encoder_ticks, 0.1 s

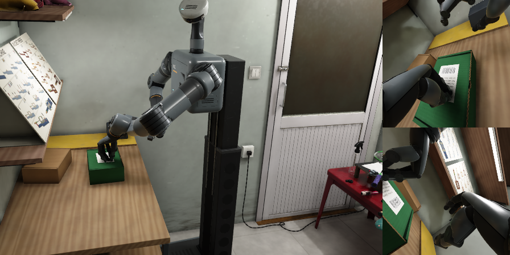R joints 8 63 -82 120 -66 -98 98, 380 -236 166, 65 -50 -58, 70 8 71, 67, tips 16 5 123, 27 88 124, 6 88 124, -13 40 67. L joints 59 37 -94 109 29 -45 55, 437 -74 88, -6 5 -100, -61 79 7, 0, tips 14 -40 123, 24 -48 124, 6 -50 124, -13 -51 121. Torso joints 789. Base. Camera 635 1492 807, -34 -88 -34, -94 35 4
2140,2761,1111,3419,1296,932,3160,67,16,5,123,27,88,124,6,88,124,-13,40,67,2717,2474,974,3289,2381,1534,2671,0,14,-40,123,24,-48,124,6,-50,124,-13,-51,121,789,0,0,2048

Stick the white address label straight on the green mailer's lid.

2140,2761,1111,3421,1296,931,3159,67,16,5,123,28,88,124,6,89,124,-13,40,67,2734,2474,982,3273,2416,1544,2650,0,17,-49,121,24,-46,123,6,-48,123,-12,-51,121,788,0,0,2048
